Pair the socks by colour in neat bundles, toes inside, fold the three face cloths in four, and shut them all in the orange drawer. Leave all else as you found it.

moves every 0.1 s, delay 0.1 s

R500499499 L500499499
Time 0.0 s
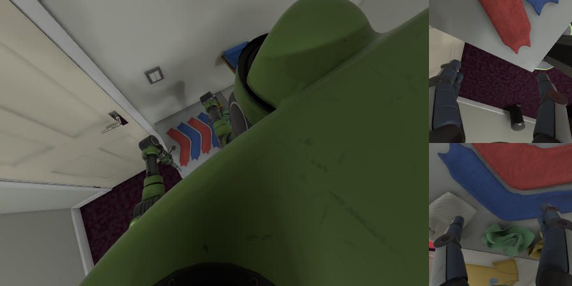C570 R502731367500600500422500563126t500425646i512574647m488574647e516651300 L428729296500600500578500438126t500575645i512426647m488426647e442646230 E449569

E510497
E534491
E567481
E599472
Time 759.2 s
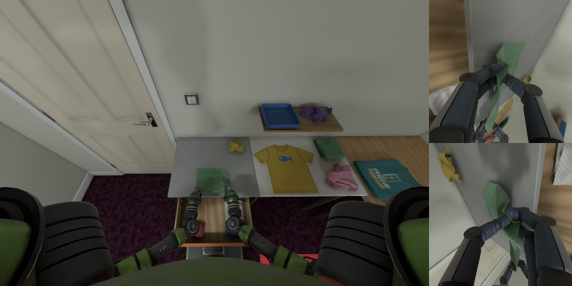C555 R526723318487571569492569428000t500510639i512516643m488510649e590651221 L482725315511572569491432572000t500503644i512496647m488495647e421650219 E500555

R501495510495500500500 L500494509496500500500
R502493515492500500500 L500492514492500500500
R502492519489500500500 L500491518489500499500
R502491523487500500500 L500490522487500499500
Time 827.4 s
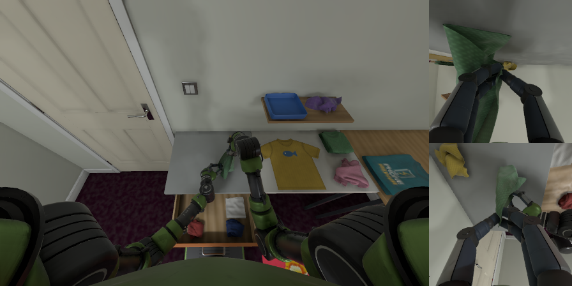C555 R520658349481596522492521403000t500493646i512504647m488503647e551656251 L507709351554547570421500561000t500505647i512494648m488495648e438656237 E500555

R500499510 L480491511498505508500
R500499513500500499500 L475488514497507511500
R500498516 L471483517496509513500
R500498519501500499500 L468480518496510515500
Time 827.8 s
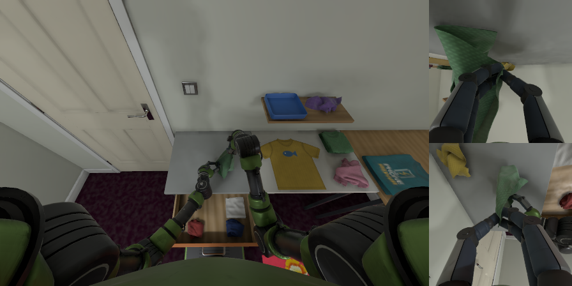C555 R520658352481596522492521402000t500493646i512504647m488503647e550656255 L500707354554553565425495566000t500505647i512494648m488495648e439656236 E500555

R501498520501500499500 L467477519496511515500
R501497520 L468475520496511516500
R501498520501501498500 L469472520496511516500
R501498521 L471471520496511517500
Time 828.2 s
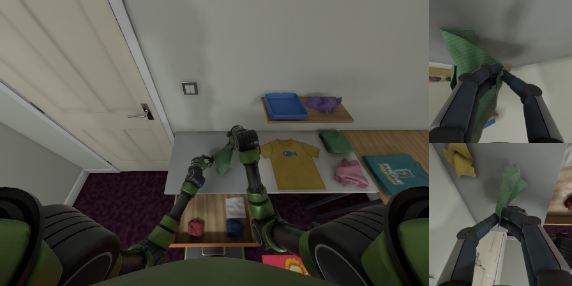C555 R521657359482596522492521403000t500493646i512504647m488503647e549655260 L490700361551565556435487575000t500505647i512494648m488495648e441656237 E500555

R501498521 L473469520496511517500
R501497521500500499500 L475468519496511517500
R500498520500500499500 L477466519496511516500
R500497520501500499500 L479464519495511516500
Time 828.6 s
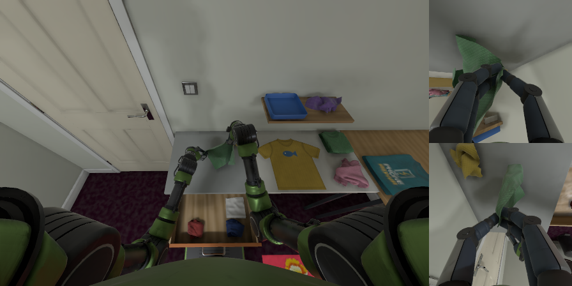C555 R521657366484596523492521403000t500493646i512504647m488503647e547653267 L481690367544576547447480582000t500505647i512494648m488495648e444657244 E500555

R501498520 L482463520495511516500
R501497521501500499500 L484461520495512517500
R501498521 L487461519496512517500
R501498521501500498500 L489460519496511516500
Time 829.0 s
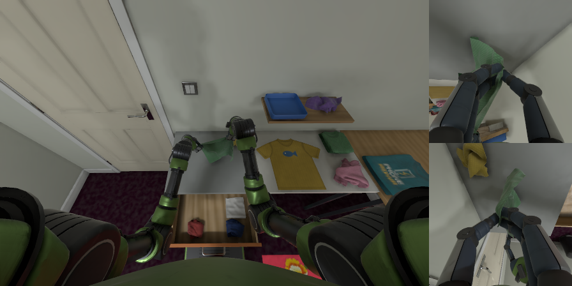C555 R521657372485596523492522403000t500493646i512504647m488503647e547652270 L476680373536585539460477589000t500505647i512494648m488495648e446656253 E500555

R501498520 L493460519495511516500
R501497520 L495459519495511516500
R501498519501501499500 L498461518495511516500
R501498517 L499464517496510515500
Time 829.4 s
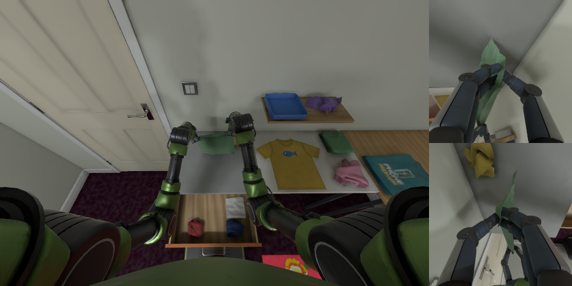C555 R521656380486596524493523403000t500493646i512504647m488503647e545649277 L473666380523593529478475594000t500505647i512494648m488495648e449652271 E500555

R500498514 L500470514497508512500
R500498511500500499500 L501476511498506509500
R500498507 L501484506
hold
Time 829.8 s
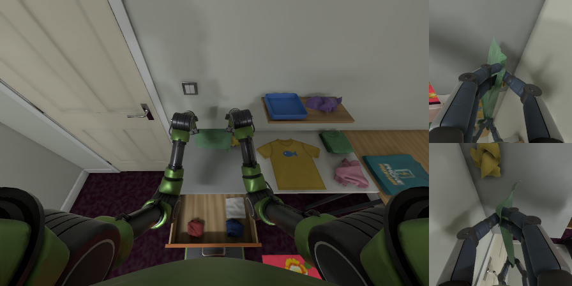C555 R521656384487596524492523403000t500493646i512504647m488503647e545648280 L473657384513596525490477597000t500505647i512494648m488495648e451649280 E500555

L500496500
hold
hold
hold
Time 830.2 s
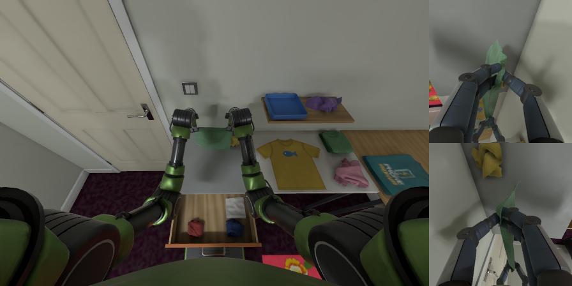C555 R521656385488596524492523403000t500493646i512504647m488503647e544648281 L473656385512596524491477597000t500505647i512494648m488495648e452648280 E500555

hold
hold
R501499498
hold
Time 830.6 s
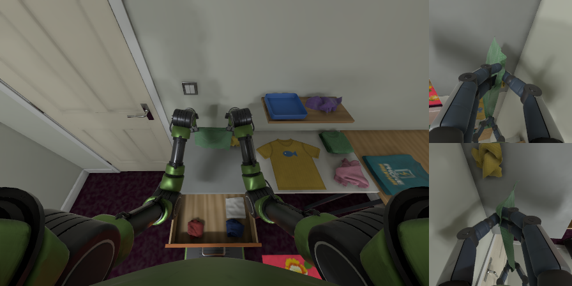C555 R521656385488596524492523403000t500493646i512504647m488503647e544648281 L473656385512596524491477597000t500505647i512494648m488495648e452648280 E500555

hold
hold
hold
hold
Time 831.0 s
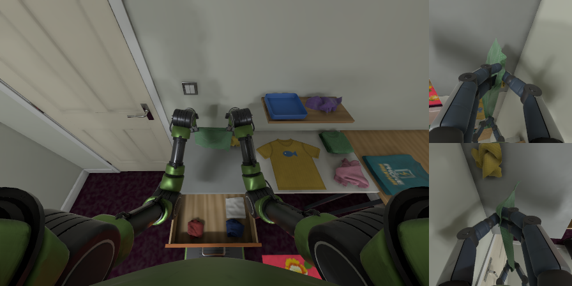C555 R522656385488596524492523403000t500493646i512504647m488503647e545648281 L473656385512596524491477597000t500505647i512494648m488495648e452648280 E500555

hold
hold
hold
hold
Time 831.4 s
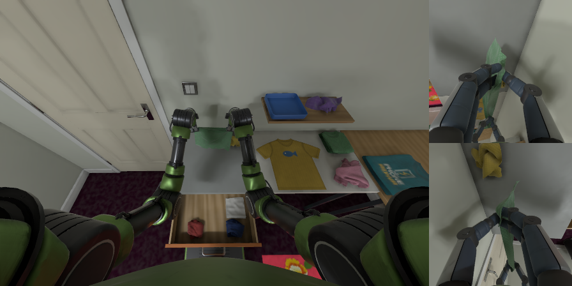C555 R522656385488596524492523403000t500493646i512504647m488503647e545648281 L473656385512596524491477597000t500505647i512494648m488495648e452648280 E500555

hold
hold
hold
hold
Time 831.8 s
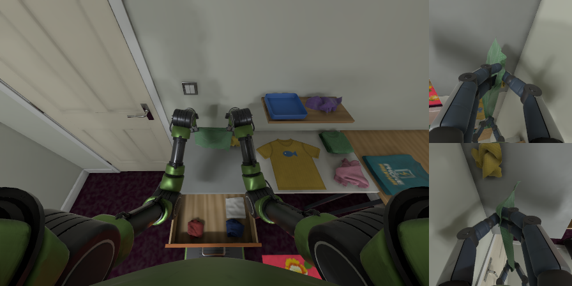C555 R522656385488596524492523403000t500493646i512504647m488503647e545648281 L473656385512596524491477597000t500505647i512494648m488495648e452648280 E500555

hold
hold
hold
hold
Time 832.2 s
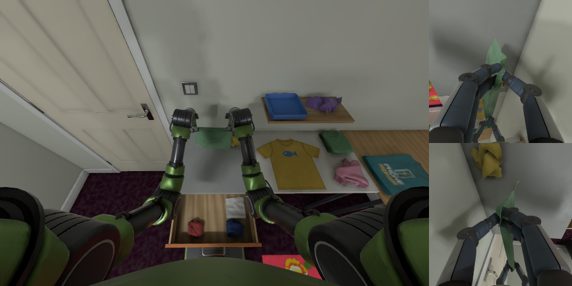C555 R522656385488596524492523403000t500493646i512504647m488503647e545648281 L473656385512596524491477597000t500505647i512494648m488495648e452648280 E500555

hold
hold
R500496499e500496501 L500496499e500496502
R500489499e500489501 L500489499e500489502
R500479499e500481501 L500479499e500480502
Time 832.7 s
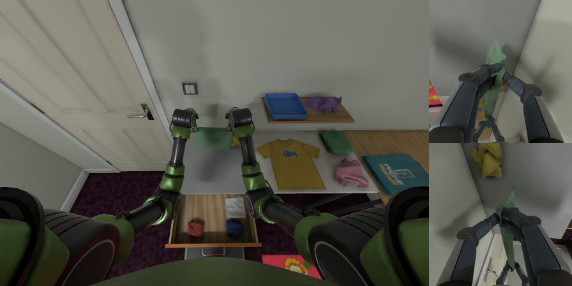C555 R522655385488596524492523403000t500493646i512504647m488503647e545647281 L473655385512596524491477597000t500505647i512494648m488495648e452648281 E500555

R500471498e500474502 L500471498e500474503
R500467498e499471503 L500467498e500471504
R500468498e499471503 L500467498e500471504
R500473499e500472501 L500472499e500472502
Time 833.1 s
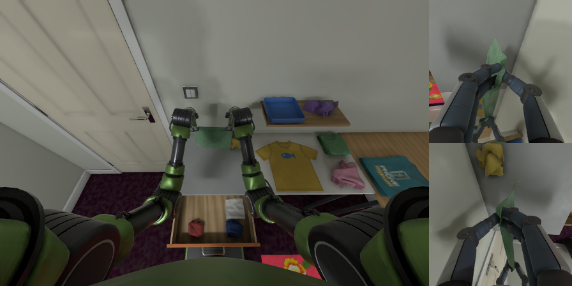C555 R522652386487596524494523403000t500493646i512504647m488503647e546646282 L473652385512596525489477597000t500505647i512494648m488495648e453647281 E500555

R500483499e501477499 L499482499e499477500
hold
hold
hold
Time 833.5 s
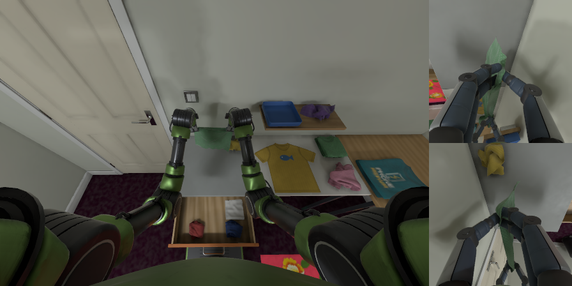C555 R523657386487596524493523403000t500493646i512504647m488503647e547649282 L474657386512596524490477597000t500505647i512494648m488495648e454650281 E500555

L500498499
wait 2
R501499493 L500500493
R501500487 L500501487499500500500
R501502480 L500503480
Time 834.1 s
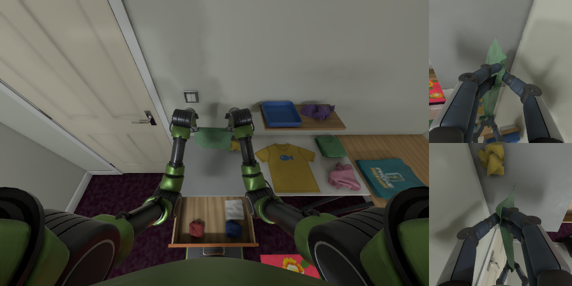C555 R523657385487596524493523403000t500493646i512504647m488503647e547650281 L474657385512596524490477597000t500505647i512494648m488495648e454650280 E500555

R500504475499500500500 L500503475499500500500
R500505470 L501504470499500500500
R501505467498500500500 L501505467498500500500
R501506466 L500505465
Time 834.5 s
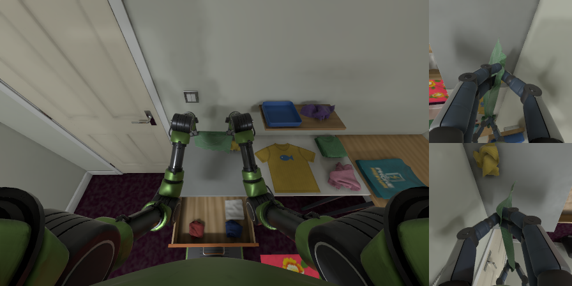C555 R523659377487596523493522403000t500493646i512504647m488503647e548652274 L474659377512597523490478597000t500505647i512494648m488495648e453653273 E500555

R501506465498501500500 L500505465498500500500
R501506465498501500500 L500506464498500500500
R501506464498500500500 L500506464
R501506464498500500500 L500506464498500500500
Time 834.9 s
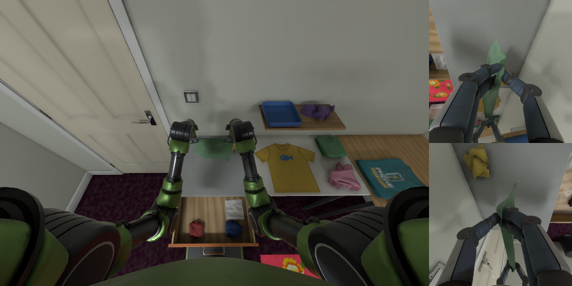C555 R523661367487597521493521402000t500493646i512504647m488503647e550655265 L474661366512597521490480597000t500505647i512494648m488495648e451655264 E500555

R501506464498500500500 L500506464498500500500
R501506464498500500500 L501505464498500500500
R500506464498500500500 L501506464498500500500
R500506464 L501506464
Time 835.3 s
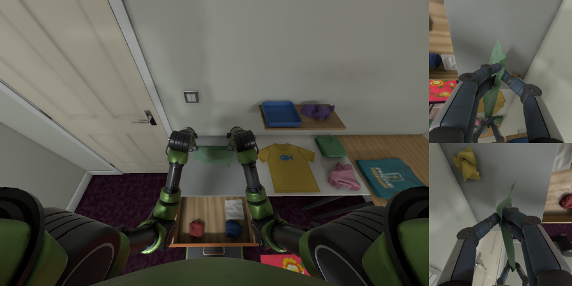C555 R523663355487597519493519402000t500493646i512504647m488503647e552657256 L474663355512597520490482598000t500505647i512494648m488495648e449657255 E500555

R501506465498500500500 L500506464498500500500
R501507465498500500500 L500507464498500500500
R501508465497500500500 L500507464497501500500
R501508464 L500508464
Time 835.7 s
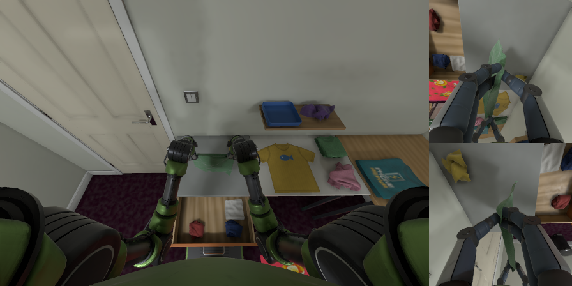C555 R523665346487598518493517402000t500493646i512504647m488503647e555658249 L474665345512598518489483598000t500505647i512494648m488495648e447658247 E500555

R501509464497500499500 L500508465497500500500
R500509465497500499500 L500509465497500500500
R501509465497500500500 L501509465497500500500
R501509465497500500500 L500509465497500500500
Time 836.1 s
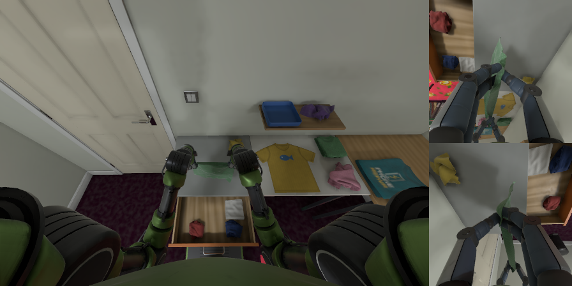C555 R523668333488598515493514401000t500493646i512504647m488503647e560658237 L474668332512598515490486599000t500505647i512494648m488495648e443657235 E500555

R501509465 L501509465
R501510465497500500500 L500509465497500500500
R500510465 L500510465
R501511465497500500500 L500511465497500499500
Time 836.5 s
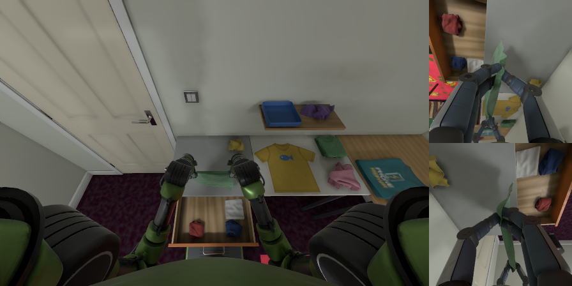C555 R523671323488598512493512401000t500493646i512504647m488503647e564657230 L475671323512599512490489599000t500505647i512494648m488495648e439656228 E500555

R501512466497500500500 L500512466497500500500
R501515468497500500500 L500514468497500500500
R501518471497500500500 L500518471497500500500
R500521474496500500500 L500522474496500500500
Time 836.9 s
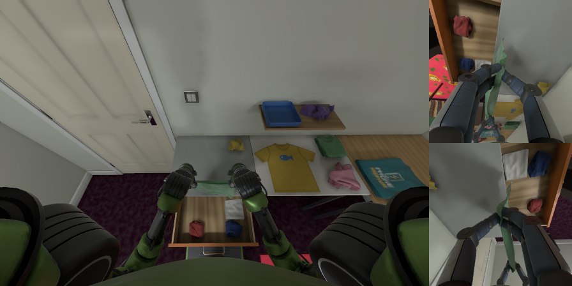C555 R524676312488599509493508401000t500493646i512504647m488503647e572653220 L475675311512599509490492599000t500505647i512494648m488495648e431653217 E500555

R500524478496500500500 L500524477496500500500
R500526484496500500500 L501526483496500500500
R501527491496500500500 L500527490496500500500
R500527500496500500500 L500527500496500500500
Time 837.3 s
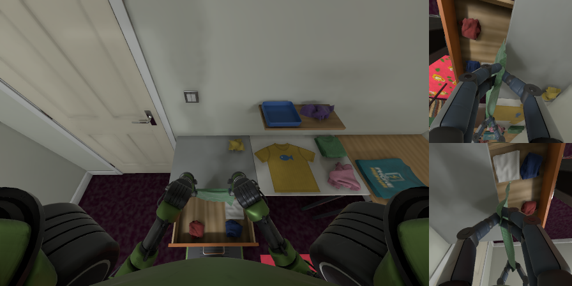C555 R524682305488599505493505400000t500493646i512504647m488503647e576652216 L475682304512599505490496599000t500505647i512494648m488495648e427651213 E500555

R500526509496500500500 L499526509496500499500
R500522518495500500500 L499522518495500499500
R500518524494500500500 L499518525494500500500
R500514530494500500500 L500513530494500500500
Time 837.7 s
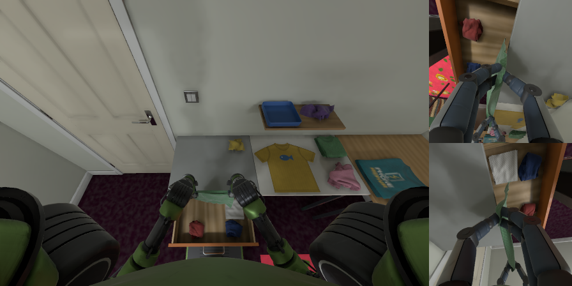C555 R521694306487599500494499400000t500493646i512504647m488503647e570655217 L473694305512599500489502599000t500505647i512494648m488495648e430655213 E500555

R500511533494500500500 L500510533494500500500
R500509534494500500500 L499509534494500500500
R500509534494500499500 L499509534494500500500
R500510534494500499500 L499511534494500500500
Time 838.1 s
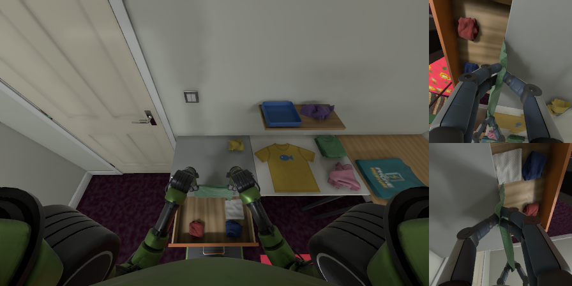C555 R523696318487599492493491401000t500493646i512504647m488503647e563657229 L475695317512599492490509599000t500505647i512494648m488495648e439656227 E500555

R500511534494500500500 L499512533494500500500
R500513533494500500500 L499513533494500500500
R500514532494500500500 L499513532494500500500
R500514532494500500500 L499514532494500500500
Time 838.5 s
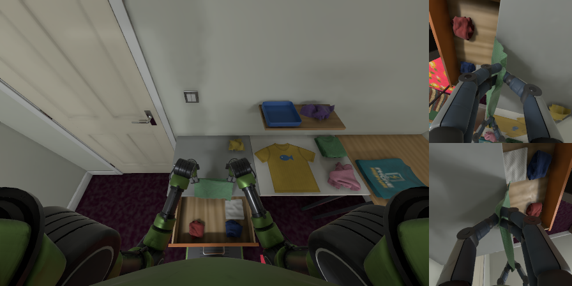C555 R523700329488598485493484402000t500493646i512504647m488503647e557658241 L475700328512598485490516598000t500505647i512494648m488495648e445658239 E500555

R500515531494500500500 L500515531494500500500
R500516531494500500500 L499517531494500500500
R500518530494500499500 L499518530494500500500
R499518529495500500500 L499519529495500500500
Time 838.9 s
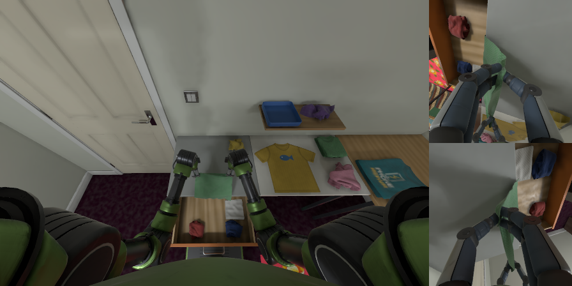C555 R523704338488597479493478403000t500493646i512504647m488503647e554658250 L474704337512597479490522597000t500505647i512494648m488495648e447658249 E500555

R500519529495500500500 L499519529495500500500
R500519529495500500500 L500519529495500500500
R500519529495500500500 L500519529495500500500
R500519529495500500500 L500518529495500500500
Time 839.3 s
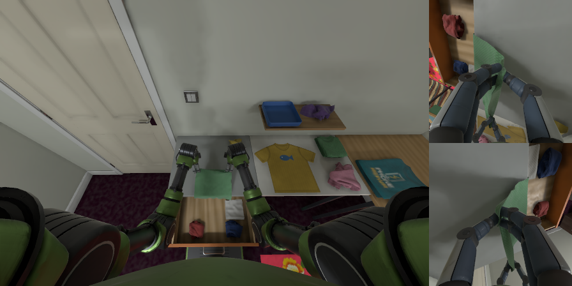C555 R523712348488595472493471405000t500493646i512504647m488503647e551655265 L474712347512595472490530595000t500505647i512494648m488495648e451656264 E500555

R500518529495500499500 L499518529495500500500
R500517527495500499500 L499516528495500500500
R500515525496500500500 L499515525496500500500
R500512521497500500500 L499512521497500500500
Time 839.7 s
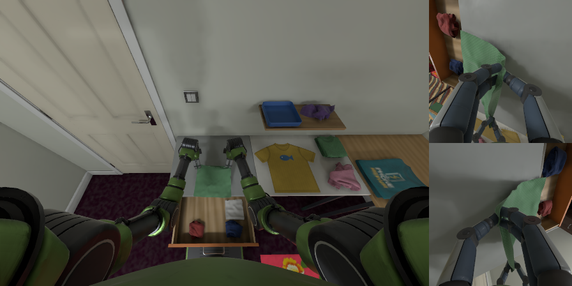C555 R523718358488593466493465407000t500493646i512503647m488503647e548651278 L474718357512593465490536593000t500505647i512494648m488495648e453652276 E500555

R500509516498500500500 L499509516498500500500
R500505510 L500505509
L500502504
hold
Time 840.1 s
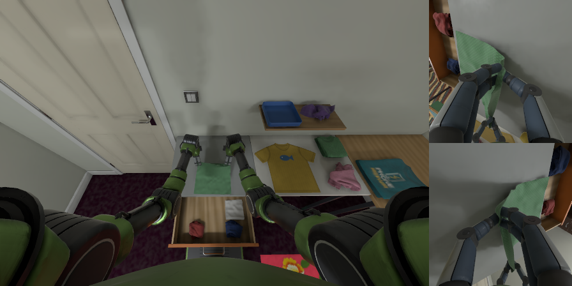C555 R523721362488592463493462408000t500493646i512503647m488503647e547649283 L474721361512592463490538592000t500505647i512494648m488495648e453649281 E500555

hold
hold
hold
R501497494506501501500 L500496495504499500500
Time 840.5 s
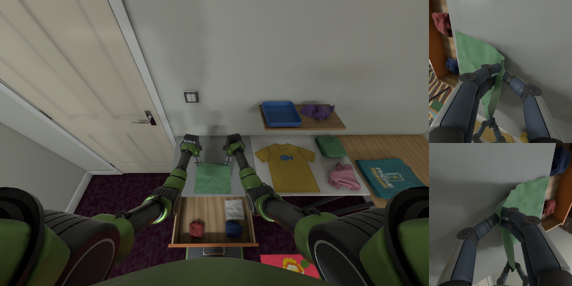C555 R523721363488592463493462408000t500493646i512503647m488503647e547648284 L474721362512592463490538592000t500505647i512494648m488495648e453649282 E500555

R501494489512502502500 L500494490509499499500
R501492483516502503500 L499491485512499499500
R501491480517501503500 L499491482514500500500
R501491480518501502500 L499491482515500500500
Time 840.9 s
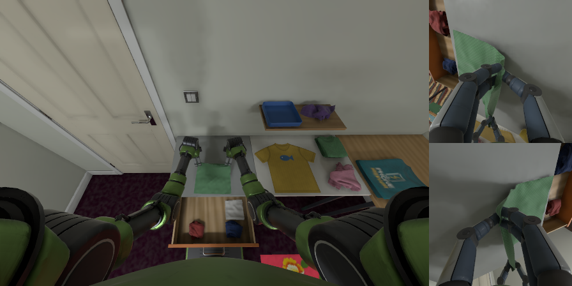C555 R523719360486596475492474404000t500493646i512504647m488503647e550654270 L474719359513595472490530595000t500505647i512494648m488495648e452653271 E500555

R502492481518500502500 L499492482515500500500
R501493482518500502500 L499493483514500500500
R501494481517500501500 L498494483514500501500
R501495480517500501500 L499495482515500501500
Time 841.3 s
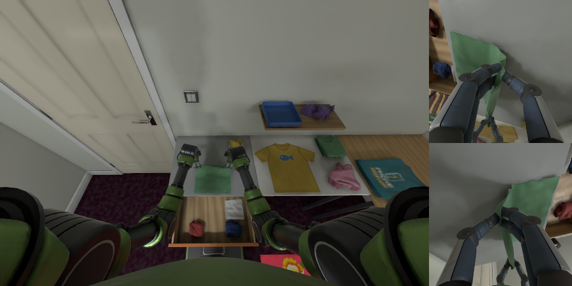C555 R523717356484598492492491401000t500493646i512504647m488503647e553657259 L474717356513598486490515598000t500505647i512494648m488495648e450656262 E500555

R502496480518500502500 L498495481515500500500
R502496480518499502500 L499496480515500500500
R501497480518499502500 L499497480515500500500
R501498480518498503500 L499498481515500500500
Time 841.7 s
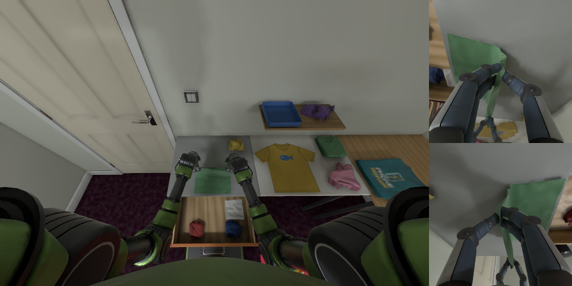C555 R524716350482597514493513401000t500493646i512504647m488503647e558658240 L473716349512599504489497599000t500505647i512494648m488495648e446658244 E500555

R501500480518497503500 L498499482515500500500
R502501480519496504500 L498500481514500500500
R502502480519496504500 L498502481514500500500
R502503480520495505500 L499503481514500500500
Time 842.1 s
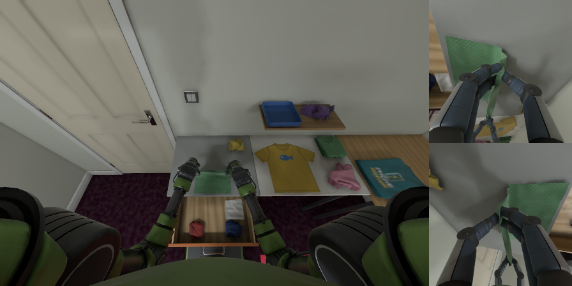C555 R524716344477592533495533406000t500493646i512504647m488503647e562656226 L473715344512597521489481598000t500505647i512494648m488495648e442657232 E500555

R501503481519494505500 L499504482513500500500
R501504484516494504500 L499503485511500500500
R500503488511495504500 L499503489508500500500
R499504490507495503500 L499503493505500500500
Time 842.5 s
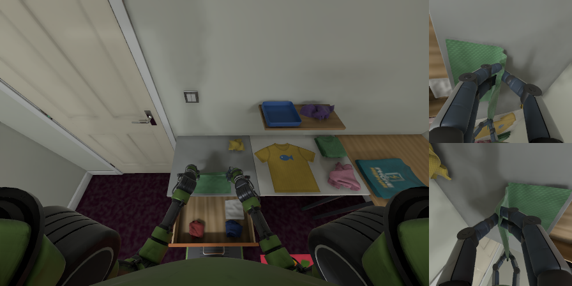C555 R524716340471582549498551414000t500493646i512504647m488503647e565654218 L473716340512593534489467594000t500505647i512494648m488495648e438655224 E500555

R499504492506496503500 L499503495504500500500
R502503494506497503500 L499503495504500500500
R503502495507498503500 L499502494504500500500
R502502495508498503500 L500502493504500500500
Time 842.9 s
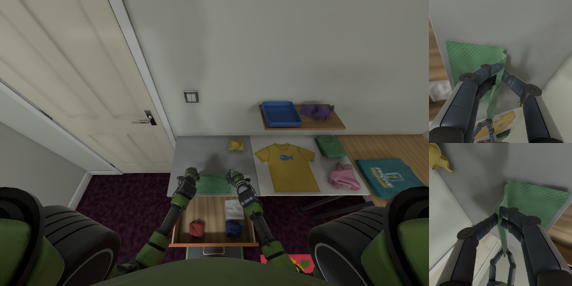C555 R524717337466578552500556417000t500494646i512503647m488503647e564653216 L473717338512592538489463592000t500505647i512494648m488495648e437655222 E500555

R502504491509497504500 L499503491506500500500
R501506488511495505500 L499506488509499500500
R502508485511494506500 L498508485511499501500
R501509484511493507500 L499509484512500501500
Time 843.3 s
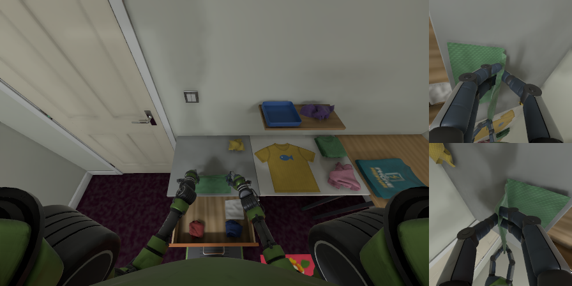C555 R524718335460571558500564423000t500494646i512503647m488503647e563652213 L472718336512589544489457590000t500505646i512494648m488495648e435654219 E500555

R501510484509493508500 L499510484512500500500
R501511484508492508500 L500510485512501500500
R501512485507492508500 L499511485511500500500
R501511486507493508500 L500510487511501500500
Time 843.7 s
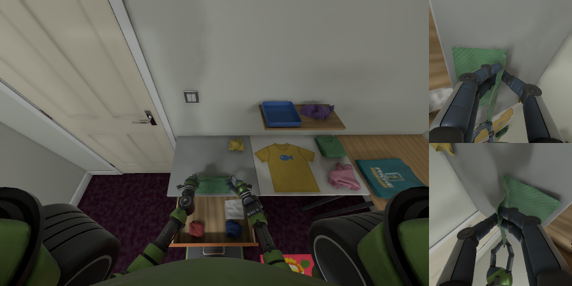C555 R524721331450561562501572430000t500494646i512503647m488503647e560652212 L472721332511583555489446583000t500504646i512494648m488494648e431652216 E500555

R500508490504495506500 L500507491
R500505494502497504500 Lt500485492
L500501497502500500500
hold
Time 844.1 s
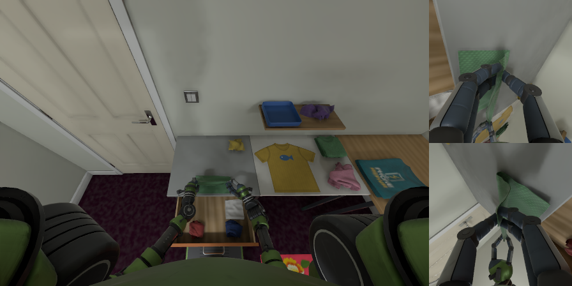C555 R524723327442553562499576435000t500494646i512503647m488503647e557653214 L472724328511577563490438578000t500504646i512494648m488494648e428651215 E500555

hold
L500500500
hold
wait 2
L500500501
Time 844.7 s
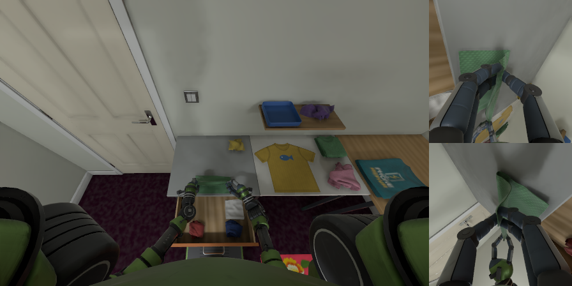C555 R524724327442553562499576435000t500494646i512503647m488503647e556653214 L472724328511577563490438578000t500504646i512494648m488495648e428651215 E500555

R501500501
hold
hold
hold
